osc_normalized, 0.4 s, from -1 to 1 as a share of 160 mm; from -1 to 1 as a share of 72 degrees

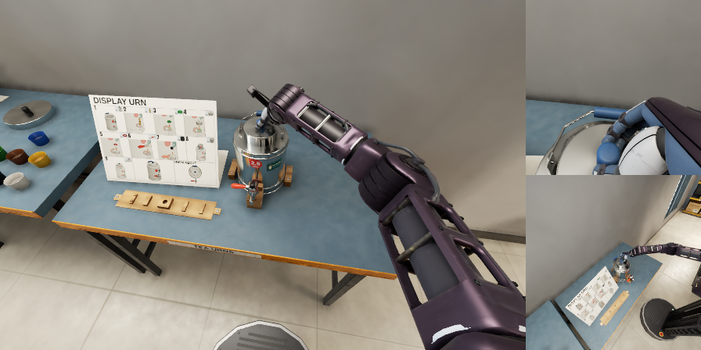R 661 99 246, 10 54 -84, 95 -29 -7, 17, tips 13 22 104, 19 51 104, 6 52 102, -9 36 47, -18 35 43. Base. Camera 121 9 676, 62 10 -78, 15 -99 0

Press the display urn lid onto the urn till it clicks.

[0.005, -0.009, 0.130, 0.000, 0.000, 0.000, 0.94, 0.000, 0.000, 0.000, 0.000, 0.000, 0.000, 0.000, 0.000, 0.000, 0.000, 0.000, 0.000, 0.000, 0.000, 0.000, 0.000, 0.000, 0.000]
